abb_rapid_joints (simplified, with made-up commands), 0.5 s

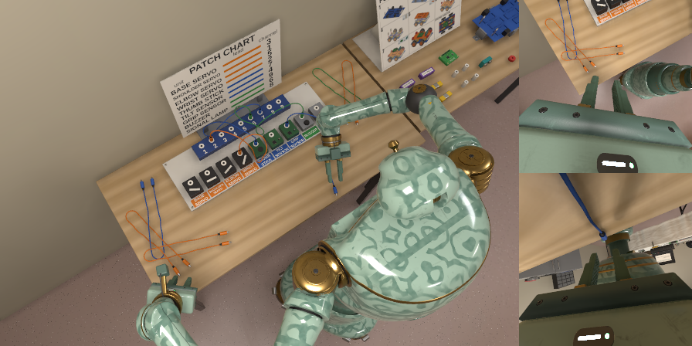R joints 70 29 -100 86 152 -96 100, 297 -83 55, -75 32 -58, -40 -91 2, 26. L joints 86 129 -80 118 145 -84 -30, 244 514 279, 38 -32 -87, -65 -76 0, 26. Torso joints 366. Base. Camera 35 424 1412, 29 -21 -93, -55 -83 1
T_ROB_R: MoveAbsJ [69.9,29.5,-99.7,86.1,152.3,-95.8,99.6], v10, fine, tool0;
T_ROB_R: g_MoveTo 25.5;
T_ROB_L: MoveAbsJ [85.8,128.7,-79.9,118.2,144.9,-84.1,-30.2], v10, fine, tool0;
T_ROB_L: g_MoveTo 25.9;
Set_torso [366.0];
Set_base [0.0,0.0,0.0];

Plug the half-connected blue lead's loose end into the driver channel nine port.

T_ROB_R: MoveAbsJ [68.2,28.3,-100.1,85.5,150.6,-95.1,98.3], v20, fine, tool0;
